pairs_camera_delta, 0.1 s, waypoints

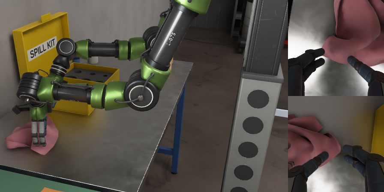R -371 41 1341, -34 81 48, 9 -48 87, 29, tips 0 -24 145, 12 22 147, -12 23 146. L -358 145 1216, -4 90 43, -8 -44 90, 46, tips 0 32 145, 12 -31 147, -12 -31 147. Base. Camera 713, 4 -90 -43

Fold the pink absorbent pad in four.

R: position x=-1 y=+2 z=+2 grip=-1 thumb thumb_x=+0 thumb_y=+0 thumb_z=+0 index index_x=+0 index_y=+1 index_z=+0 middle middle_x=+0 middle_y=+0 middle_z=+0 | L: position x=+0 y=+2 z=+0 rotation rx=-0.1 ry=-0.7 rz=+0.6 grip=+1 thumb thumb_x=+0 thumb_y=+0 thumb_z=+1 index index_x=+0 index_y=-1 index_z=+0 middle middle_x=+0 middle_y=-1 middle_z=+0 | base forward=+0 left=+0 turn_left=+0.0
